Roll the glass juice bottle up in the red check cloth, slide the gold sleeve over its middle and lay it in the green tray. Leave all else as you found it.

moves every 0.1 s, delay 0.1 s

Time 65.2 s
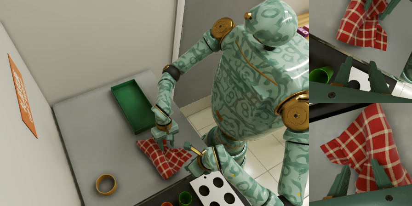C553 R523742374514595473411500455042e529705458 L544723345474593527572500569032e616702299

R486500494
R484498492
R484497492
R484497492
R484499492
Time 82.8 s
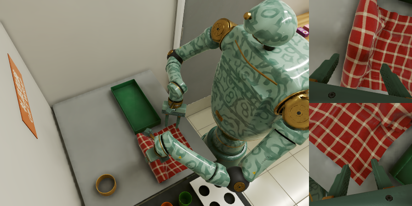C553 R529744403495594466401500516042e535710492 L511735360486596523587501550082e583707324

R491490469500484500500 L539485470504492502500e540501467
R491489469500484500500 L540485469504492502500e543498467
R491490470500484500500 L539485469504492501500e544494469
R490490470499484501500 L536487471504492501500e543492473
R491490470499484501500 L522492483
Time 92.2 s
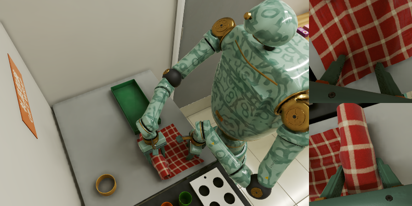C553 R511749362519595475412505453059e528698443 L549757375483599502510500599060e606720324

R499502500494500512500e505515515
R502504501493500512500
R503505502493500512500
R503505502493500513500
R503504502493500513500
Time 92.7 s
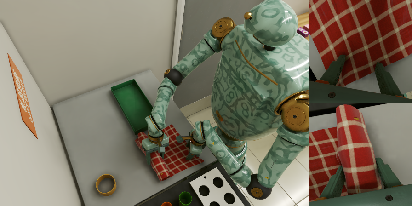C553 R509751362498593464413481454059e531705451 L549757375483599502510500599060e607720324

R502502501496500508500
hold
hold
hold
R500500500499500500512 L500483500
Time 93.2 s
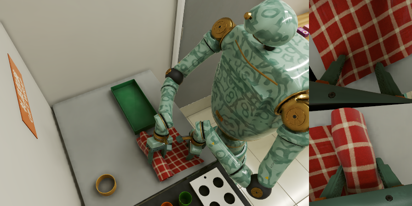C553 R510753363487590459416468456059e533708456 L549757375483599502510500599060e607720324

R500498501 L500466498500502501500
R502489506 L497464491501506502500
R504479510501500499500 L495470482501511502500e496487481
R506477510502500496500 L494476476502515503500e506489480
R509479508503499493500 L493482474502516504500e512491480
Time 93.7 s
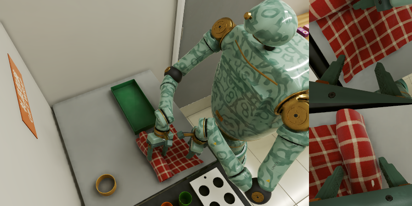C553 R511746365488590459416469456071e531708458 L547741370480598506523499597060e602715318

R511484506505499489500 L493483473502516504500e513491481
R512489503506500485500 L493484473502516504500
R513490502506500484500 L493484473502517504500
R512490501506500485500 L493484473502516504500
R507493501504500490500 L493484473502516505500
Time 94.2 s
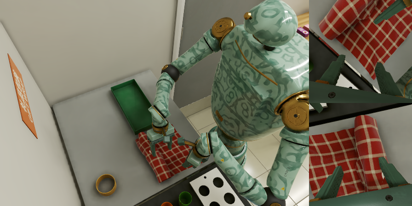C553 R517739368510594468412494454071e527702455 L543732354477596517552498585060e609709308

L493484473502517505500e509493490
L494484474502517504500e506493492
R501500500 L494485476502515504500
L496491485501509503500
hold
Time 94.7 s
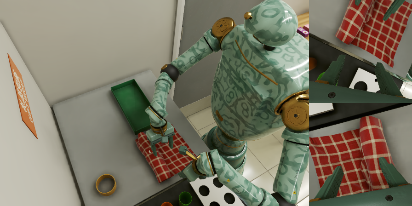C553 R518738368516594470411500454071e526700453 L539724340475593528575500566060e613705302

hold
hold
hold
R500501500500500500460
R499504500500500500460
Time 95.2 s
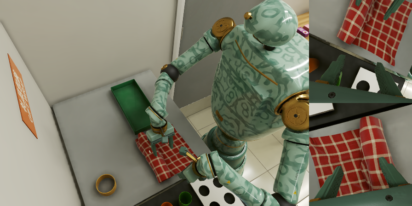C553 R518738368516594470411500454071e526700453 L539724340475593528576500565060e613704301

R499510500500500500460
R500515500500500500475
R499514499
R496510498
R489502495
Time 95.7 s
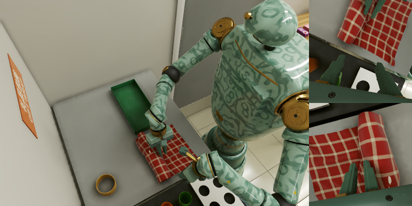C553 R518744367516594470411501453014e528702453 L539724340475593528576500566060e613704301

R482497491
R480496489
R479497490
R480500490
R480502489
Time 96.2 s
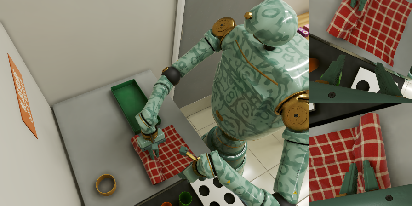C553 R508742362516594470412500453013e527697446 L540724340475593528576500566060e613704301

R482503491
R486504492
R492504496 L500499500
hold
hold
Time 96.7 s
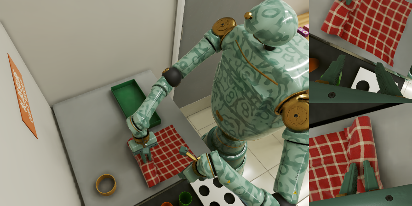C553 R500742358516594469411500454014e527691438 L540723340475593528576500566060e613704301

R500504501
hold
R502504501
R509504504
R516504508
R520504511
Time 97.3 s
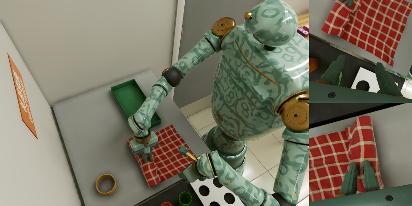C553 R502742359516594469411500454014e527692439 L539723340475593528576500566060e613704301

R520503511
R519504511
R519504511
R518504511
R517504509
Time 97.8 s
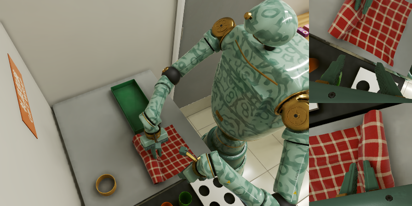C553 R513743364516594469411500454014e527700448 L539723340475593528576500566060e613704301

R514503507
R511503506
R510504505
R509504505
hold
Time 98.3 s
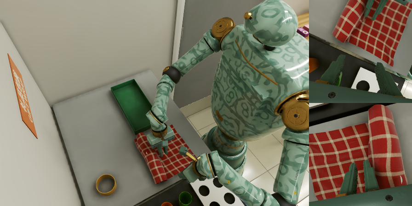C553 R519746368516594470411500454014e529703454 L539723340475593528576500566060e613704301

R502500501
hold
hold
hold
hold
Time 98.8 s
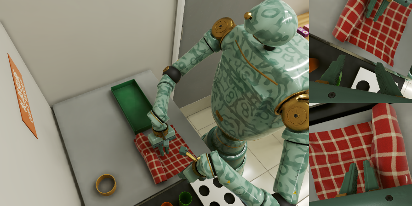C553 R520746368516594470411500454014e529704455 L539723340475593528576500566060e613704301

hold
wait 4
R493486496
R483475491
R471480485
R464493481
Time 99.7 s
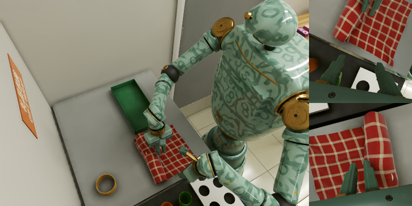C553 R515739366516594470412500453014e527700452 L539723340475593528576500566060e613704301

R468503483
R477510489500500501500
R492511497
R505508503
R514504508
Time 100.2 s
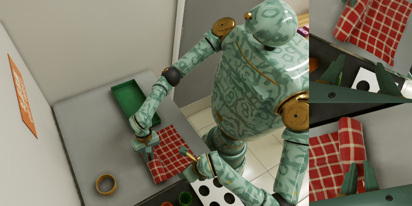C553 R503742360516594470412501453014e526693440 L539723340475593528576500566060e613704301

R519503511
R522504512
R522504513
R522503513
R522503513e505513515
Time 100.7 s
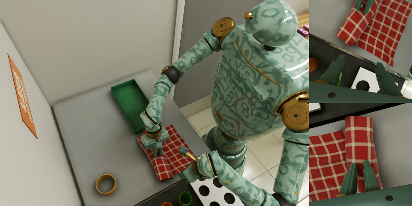C553 R514742365515594469411499453014e527699449 L539723340475593528576500566060e613704301

R519504511
R516504509
R513504508
R512504507
R507503505
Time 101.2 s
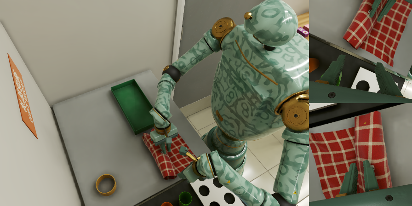C553 R523743370516594470411500453014e528704456 L539723340475593528576500566060e613704301

hold
hold
hold
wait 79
R494489497
R485479492
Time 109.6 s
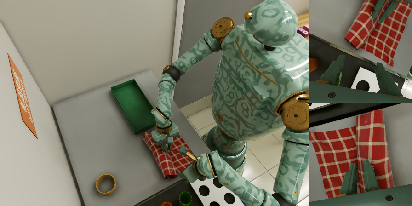C553 R524743371516594470412500453014e529705457 L539723340475593528576500566060e613704301

R475488487
R469504485
R479511489
R493512496
R506508503
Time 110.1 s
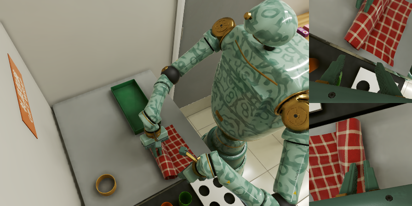C553 R512741364517594470412501453014e526699449 L539724340475593528576500566060e613704301

R514503508
R518504511
R520504512
R521504512
R520504512
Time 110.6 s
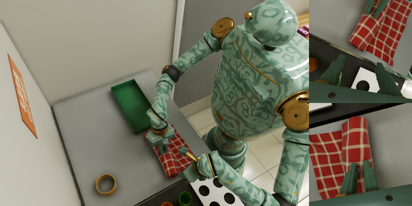C553 R520742369516594470411500453014e528702454 L540723340475593528576500566060e613704301

R520503512e505510512
R521504512
R521504512
R521505512
R518506511
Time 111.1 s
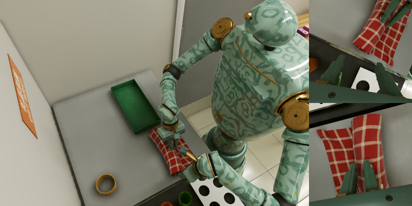C553 R532742374515594469412499453014e529707461 L540723340475593528576500566060e613704301

R514505508
R508504505
hold
hold
hold
R493488497 L482504499502495503540
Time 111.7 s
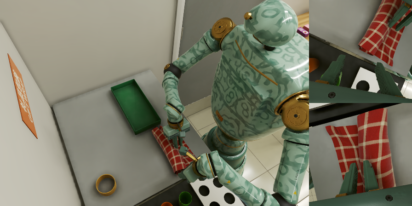C553 R536744377516594470412500453013e531708464 L540723340475593528576500566060e613704301

R485478493 L464508498504489507540
R474487488 L457510498504486509533e486523528
R469501484 L457509497503486509500e485522531
R478509488 L457508497503486509500
R492512496 L458508497504486510500
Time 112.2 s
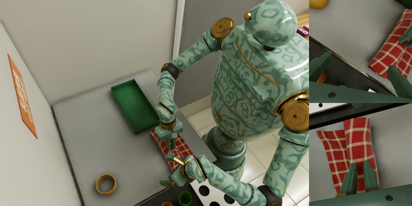C553 R526739372516594470412501453014e527703458 L522728339460587528562504578110e607712312

R504510503 L458509497504486510500
R512504506 L458508497503486510500
R517504509 L458508496503486510500
R519504511e507510511 L458508496504486510500
R520504512 L457508496504486510500
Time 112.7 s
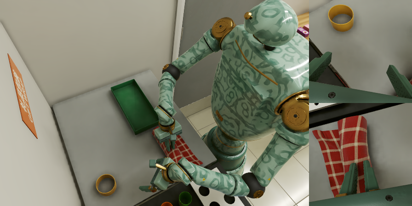C553 R528742373516594470412500453014e528705460 L499733337440577521539506592110e599717325

R520504512 L458507496503486509500
R521504512 L459507496504486509500
R520504511 L459507495504486510500
R519504511 L459508494503486510500
R516504510 L462507495503487509500
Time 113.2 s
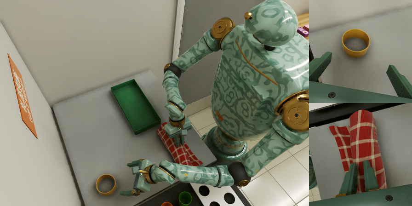C553 R539742379516594469412500453014e531709466 L476738334424564509513502599110e588716335

R513505508 L476504497502492506500
R512504507
R508504504
L501499500500499500500
hold
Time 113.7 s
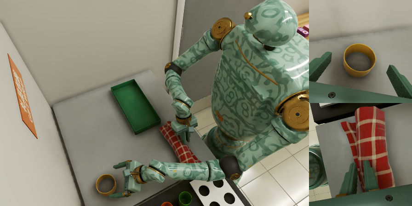C553 R546743382516594470412500453014e532710469 L465740333418557501501500600110e582713340

hold
L500500500
R499499500 L499502500
R492489497 L492510500
R484480492 L485520501
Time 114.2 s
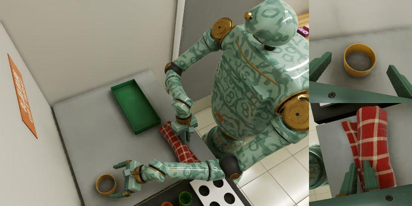C553 R545743382516594470412500453014e532710469 L465740333418558500500500600110e582713340

R475490487e494492487 L481523501
R471506485 L480522500
R482513491 L483516499
R496512498 L488510500
R509506505 L494504500
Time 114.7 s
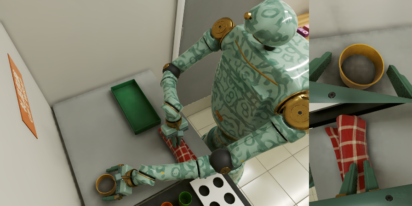C553 R534741377516594470412501453014e529707463 L455752333418558501501500600110e570703342

R518504510
R522504512
R523505513
R522505513
R522504513e507509509
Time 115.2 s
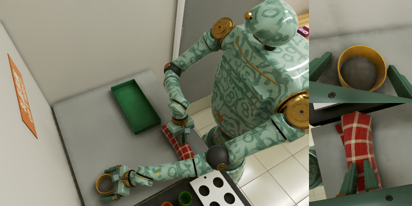C553 R543742381516594470412500453014e531709467 L454753333418558501501500600110e567699343

R522504512e508509509
R521505512
R520505511
R517504510
R510495507
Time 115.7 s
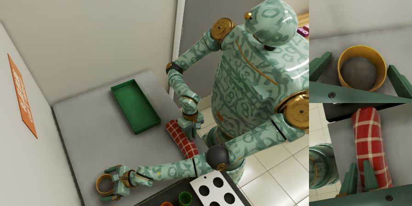C553 R554742387516594469412500453013e534712472 L454753333418558501501500600110e567699343

R503486504499500499500
R493486506493500496500
R484493509488500493500e511507535
R479499512485499491500e519510541
R479502511485499492500
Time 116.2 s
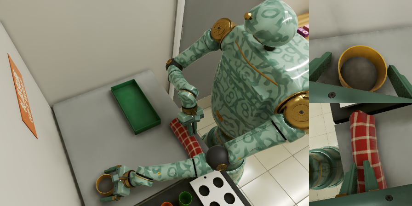C553 R553738390521590461411500454014e535712480 L454753333418558501501500600110e567699343

R486502507490500496500
hold
hold
hold
hold
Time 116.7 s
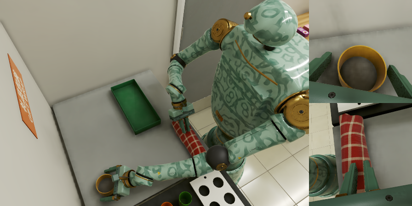C553 R546738394528581448412500453014e540715491 L454753333418558501501500600110e567699343

hold
hold
hold
hold
hold
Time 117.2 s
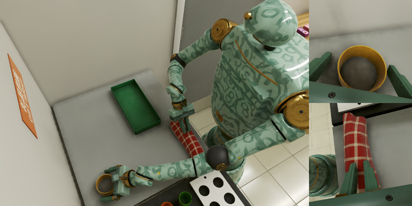C553 R546738394527581448412500453014e540715491 L454753333418558501501500600110e567699343

hold
hold
R503500501500501500540 L501500500500500500469
R506501502500501500540 L500498500
R508511502500501500540 L500487501
R508521500500500500540 L500475501
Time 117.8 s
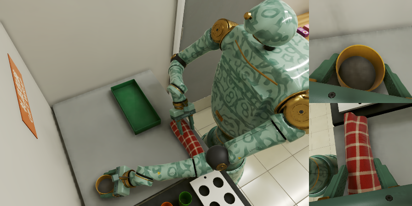C553 R548739394527581448411500454054e541715491 L454752333418558501501500600082e567699343

R507528497500500500540 L501470500
R505530494500500500510 L501472500500500500496
R503524496 L500483500
R502517498 L500494500
R501509500
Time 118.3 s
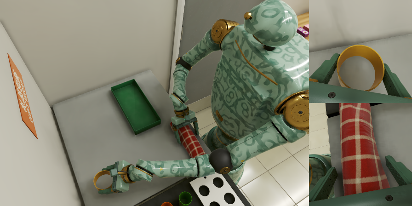C553 R551753392527581448411500454096e548720491 L454740333419558500501500600080e570703341

hold
hold
R500500500
R500500500500500500460
R500499500500500500460
R500499500500500500460
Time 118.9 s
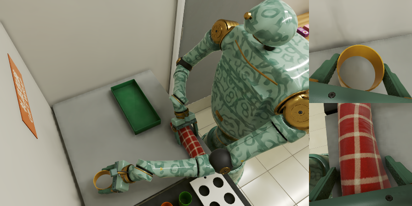C553 R551755392527581448411500454079e549720491 L454740333418558501501500600080e570703341

R500500500500500500490
R500498500500500500490
R499490500499501502490e500501500
R497479498498502504500e498499500 L501499500502500500500
R491468496497505509500e494496499 L506493500510497498500
